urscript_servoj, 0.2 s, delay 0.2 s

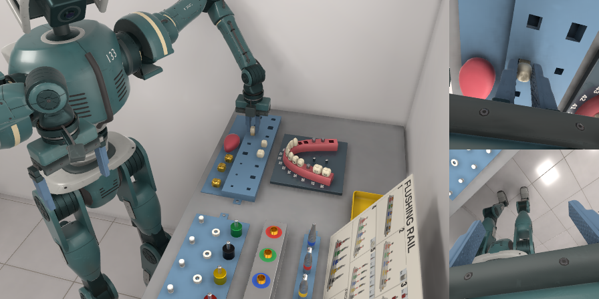R joints 126 54 -100 118 -62 98 -116, 358 -212 370, 0 0 -100, 0 -100 0, 110. L joints 53 107 -95 117 79 -49 -51, 214 502 50, 0 1 -100, 90 43 1, 18. Torso joints 501. Base. Camera 982 -467 923, -54 58 -62, 74 67 -3
servoj([2.2015, 0.9507, -1.7436, 2.0588, -1.0886, 1.7051, -2.0326]) # right
rq_move(0) # right
servoj([0.9168, 1.8679, -1.6586, 2.0387, 1.3780, -0.8518, -0.8884]) # left
rq_move(212) # left
set_torso([0.501])
set_base([0.000, 0.000, 0.0000])

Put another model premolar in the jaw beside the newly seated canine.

servoj([2.1984, 0.9477, -1.7454, 2.0561, -1.0911, 1.7029, -2.0335]) # right
servoj([1.0177, 1.8685, -1.4864, 1.9995, 1.5163, -1.0965, -1.2728]) # left
rq_move(255) # left
